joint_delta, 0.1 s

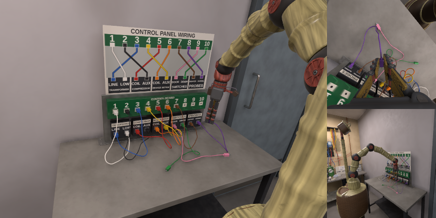R joints 14 17 30 79 4 52 -67, 644 -133 198, 4 5 -100, -78 63 0, 13. Torso joints 260. Base. Camera -116 371 612, 87 -28 -40, -27 -96 8

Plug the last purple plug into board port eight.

R471539476452487518692487 B500500500
